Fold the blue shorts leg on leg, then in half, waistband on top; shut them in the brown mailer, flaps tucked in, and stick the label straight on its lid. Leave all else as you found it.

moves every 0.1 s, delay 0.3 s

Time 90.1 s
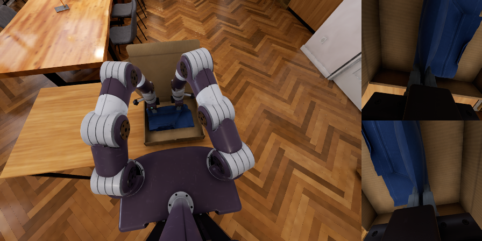C563 R497686368499600503488496599011e513568332 L457685362500600503513503401011e454569321

R507470470505500500500 L505470470505500501500
R506474473505501500500 L504474472504500501500
R506477474504500500500 L504476474504500501500
R505478474503500500500 L503478475503500501500
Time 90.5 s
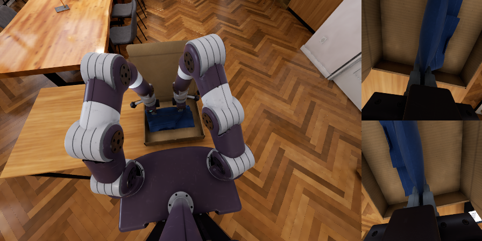C563 R500672356498599512488488599011e515553320 L459671351499599512512512401011e455555308

R505479474503500500500 L503479474503500501500
R505481476504500500500 L503480476503500501500
R505484479503500500500 L502483478503500500500
R504488485502501500500 L501488483
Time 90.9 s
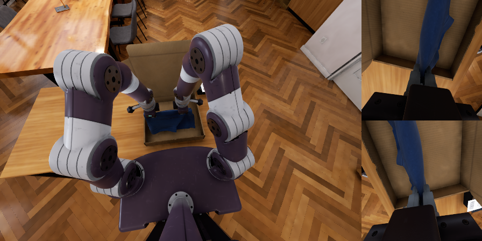C563 R501663345497598517488482598011e518543308 L461662340498598517512518402011e455545295

R503493490501501499500 L500493489501500501500
R502499495 L499498495
R502505499 L499504498
R502510500 L499510499
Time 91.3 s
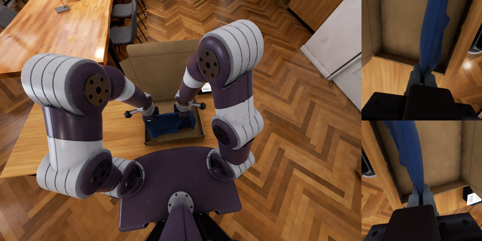C563 R502658339497598521488479597011e521538301 L462656334498598521512521403011e455541286

R502514500 L499514499
R502516500 L499516499
R501516501 L499516500
R501516504 L498516502
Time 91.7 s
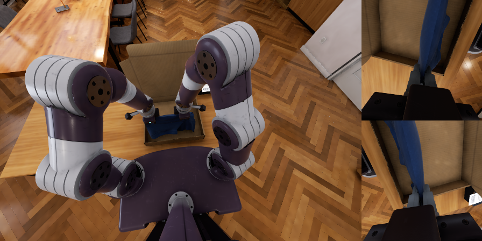C563 R502662338497598520488480597011e519541303 L462660333498598521512521403011e455543288

R501516508 L498517506
R500517514 L497518513500500500500
R499518519e495520517 L496518518499500500500
R498519523499500499500e495520521 L496518522
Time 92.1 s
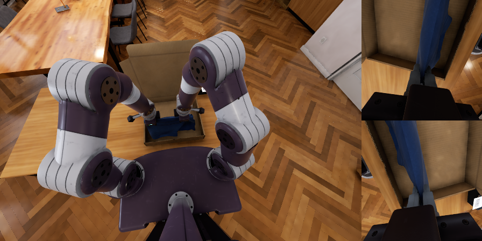C563 R502669339497598520488480597011e517547307 L462668335498598520512521403011e456549293

R498519524e495519524 L496519523499500500500
R498517523499500500500 L496518523499499500500
R498517523 L496518522499499500500
R498518521499500499500 L496518520499500500500
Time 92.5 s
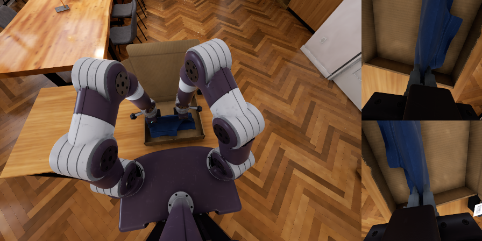C563 R501678348497598518488482598011e514555316 L461676343498598518512518402011e457556305

R498517519499500499500 L496518518499500500500
R498517518498500499500 L496518517498500500500
R498517518498501500500 L497517516498500500500
R498517516498500500500 L497517516498500500500
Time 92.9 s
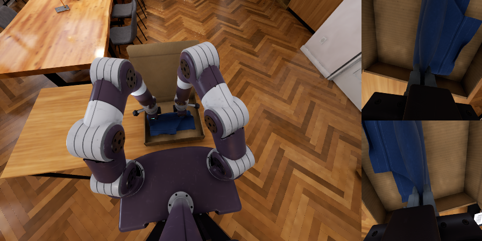C563 R500685355498599516488484598011e512561324 L459684351498599516512516402011e457562313

R498516516498500500500 L497516515498500500500
R498515515498500500500 L498515515498500500500
R498514514498500500500 L498514514498500500500
R498513514498500500500 L498514513498500500500
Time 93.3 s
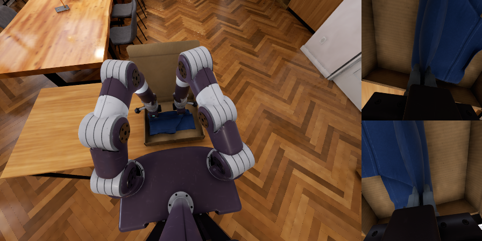C563 R499693362498599513488487598011e511569331 L458692358498599512512512402011e456570321

R498513514498500500500 L498513513498500500500
R498512514497500500500 L498512514498500499500
R499511513497500500500 L498511514498500499500
R499510511498500500500 L498511512497500500500
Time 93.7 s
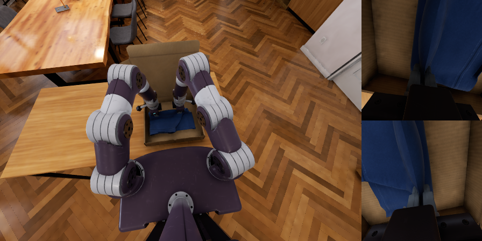C563 R498700370499600509488491599011e511579337 L458699364499600508512508401011e455580327

R499509510498500500500 L498509510498500500500
R499507507 L499507506499500500500
R499504505499500500500 L499504504499500500500
hold
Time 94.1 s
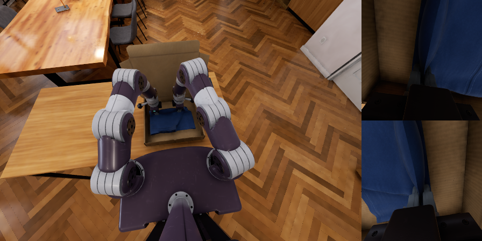C563 R497705375499600504488496599011e511586340 L457703370499600504512504401011e454587330

L500502501
R502502499500500499500
hold
R501501499
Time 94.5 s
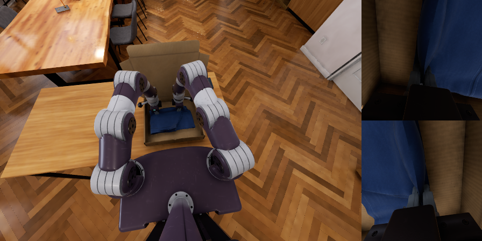C563 R497705377499600504488496599011e511588341 L457704372500600503512503401011e454589332

R501501499500500500510 L500501500501500500510
R501501500501500500504 L500501501501500500504
R501500501502500500519 L500500502502500501508
R500498503503500500500 L499497503504500501500
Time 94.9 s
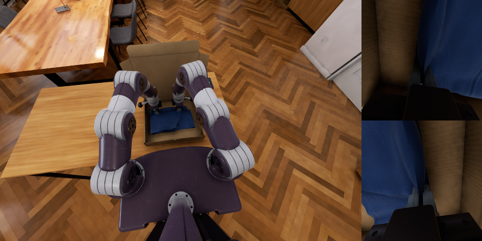C563 R497706377499600504488496599011e511588341 L457704372500600503512503401021e454589332

R500497505504500500529 L499497505505500501523
R500496507506500500500 L499497507505500501500
R500496508507500500515 L499496508506500501515
R499496508506500501500 L499496508506500501500
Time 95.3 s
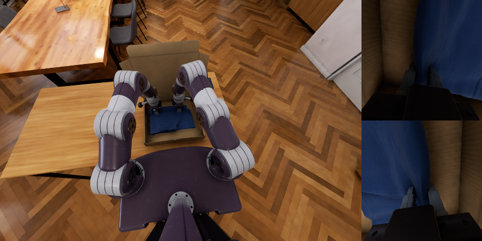C563 R497705378499600507488493599045e511587340 L456704373499600508512508401045e454588331

R499497508506500501500 L499497507506500501500
R500497508507501500500 L499497507507500501500
R500497508507501500500 L499497508507500501500
R500498509508500501500 L498498508507500501500
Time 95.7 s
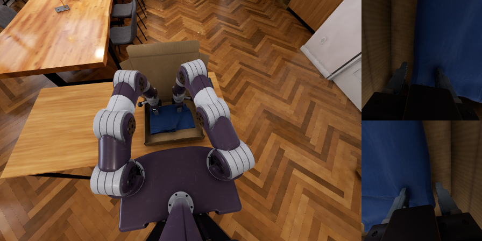C563 R497704382498599516488484598060e511586340 L456703377498599516512516402060e454587330

R500498509508500501500 L499498509508500501500
R500497509508500501500 L499498508508500501500
R499497508507500501500 L500497507507500501500
R498496506506500501500 L500497505505500501500
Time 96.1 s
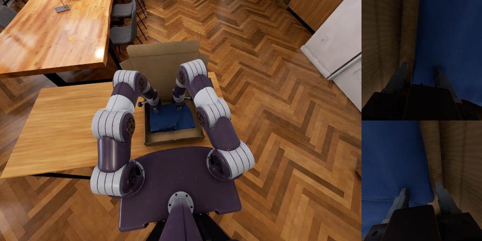C563 R496704386497596527489473596060e511586339 L455702381497596526512526404060e454587329

R499496503504500500500 L500497503503500500500
R500493499 L499493500502500500500
R501490497 L499489498
R501484495 L501484496
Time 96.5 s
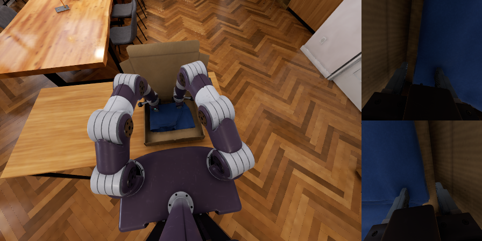C563 R496703388495594533489466593060e511586338 L455701383496594533512533406060e455588327

R501480494 L501481494
R502479493 L501478494
R502480493 L501479494
R501484495 L501484495
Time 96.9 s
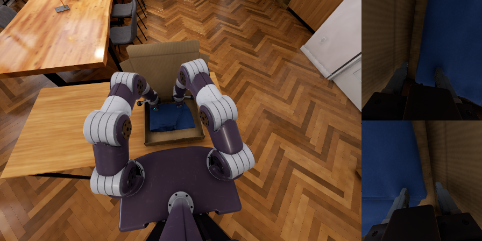C563 R496696387496594534489466593060e512581335 L455695382496594534512534407060e454583324

R501490495 L501489497
R501495497 L500495498
hold
hold
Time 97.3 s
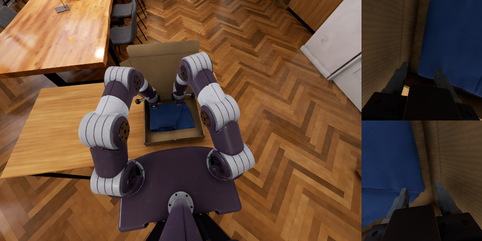C563 R496690386496594534489465593060e512575334 L455689381496594534512534407060e454577323

L501499498
hold
hold
hold
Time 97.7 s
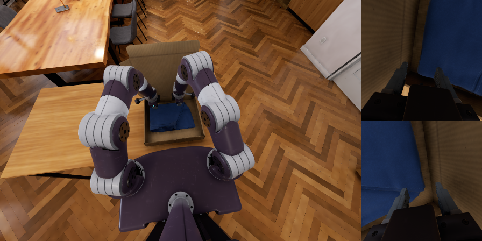C563 R496689386496594534489466593060e513574333 L455688381496594534512534407060e454576322

hold
B496500500
B483499499
B468497498
B458496498
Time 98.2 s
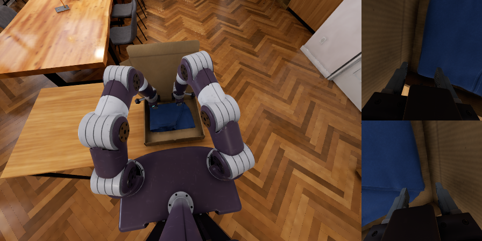C563 R496690385496594534489466593060e513574333 L456688380496594534512534407060e455576322

B457496498
L501499498 B465496498
B481498499
hold
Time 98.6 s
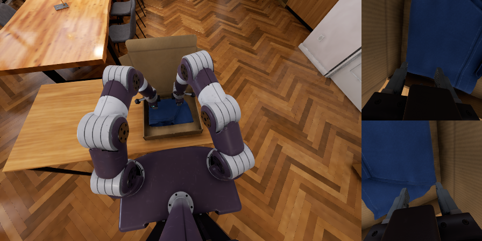C563 R496688386496594535489465593060e512573334 L456687380496594534512535407060e454575323

hold
hold
hold
hold
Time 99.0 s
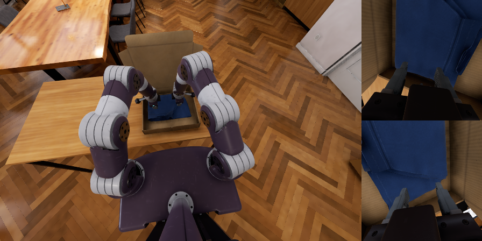C563 R496690386496594534489466593060e513574333 L456688381496594534512534407060e454576322

hold
hold
hold
hold
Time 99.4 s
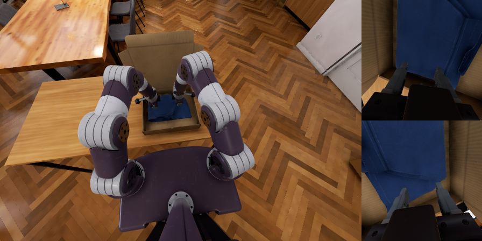C563 R496689386496594534489465593060e512574334 L456688381496594534512534407060e454576323

hold
hold
R500495498e500497501 L500495498e500497501
R500489499e500491501 L500489499e500491501
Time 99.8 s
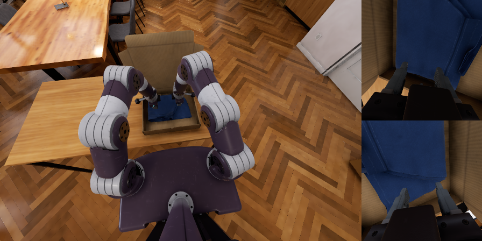C563 R496689385496594534489466593060e513574333 L456688380496594534512534407060e454576322

R500483499e500485501 L500483500e500485501
R501479499e500480501 L501479499e500480501
R501474498e500476500 L501473498e500475501
R501473498e500475500 L500472498e500474500
